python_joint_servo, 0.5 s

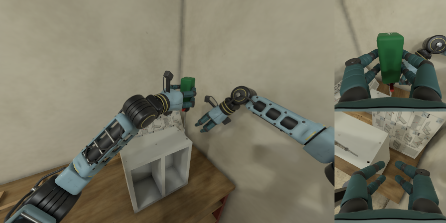R joints 95 41 -82 68 -72 69 -120, 652 -172 350, 34 51 -79, 83 -56 0, 20, tips 18 -18 131, 19 18 131, -19 18 131, -19 -19 131. L joints 66 13 -44 101 29 -50 117, 603 -82 528, 75 -66 -3, -66 -75 -3, 35, tips 19 24 129, 19 -27 131, -19 -26 131, -19 25 131. Torso joints 791. Base. Head -1 27. Camera 148 -2 681, 89 -1 -45, -1 -100 0
right.servo_j([1.661, 0.713, -1.428, 1.185, -1.262, 1.198, -2.099])
right.gripper.move(0.020)
right.move_thumb(0.018, -0.018, 0.131)
right.move_index(0.019, 0.018, 0.131)
right.move_middle(-0.019, 0.018, 0.131)
right.move_ring(-0.019, -0.019, 0.131)
left.servo_j([1.148, 0.227, -0.777, 1.764, 0.505, -0.865, 2.042])
left.gripper.move(0.035)
left.move_thumb(0.019, 0.024, 0.129)
left.move_index(0.019, -0.027, 0.131)
left.move_middle(-0.019, -0.026, 0.131)
left.move_ring(-0.019, 0.025, 0.131)
torso.move(0.791)
base.move(0.000, 0.000, 0.000)
head.move(-0.013, 0.464)

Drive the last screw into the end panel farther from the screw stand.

right.servo_j([1.661, 0.714, -1.428, 1.188, -1.262, 1.197, -2.098])
right.gripper.move(0.019)
right.move_thumb(0.018, -0.018, 0.132)
right.move_ring(-0.019, -0.018, 0.131)
left.servo_j([1.142, 0.189, -0.795, 1.711, 0.477, -0.839, 2.041])
left.gripper.move(0.020)
left.move_thumb(0.019, -0.016, 0.105)
left.move_index(0.017, 0.030, 0.084)
left.move_middle(-0.021, 0.030, 0.083)
left.move_ring(-0.021, -0.030, 0.085)
